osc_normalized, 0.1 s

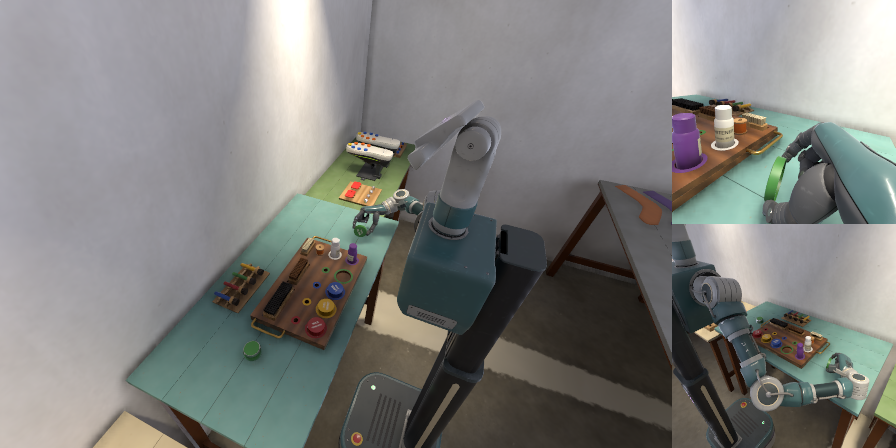R 357 -443 858, 19 67 -72, 90 16 40, 33, tips 15 14 124, 15 78 125, 6 45 63, -10 43 55, -22 42 51. Base. Camera 84 564 1754, 28 -71 -64, -92 -39 3

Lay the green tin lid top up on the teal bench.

[0.009, -0.011, -0.002, 0.072, 0.078, -0.047, 0.64, 0.000, 0.000, 0.000, 0.000, 0.000, 0.000, 0.000, 0.000, 0.000, 0.000, 0.000, 0.000, 0.000, 0.000, 0.000, 0.000, 0.000, 0.000]
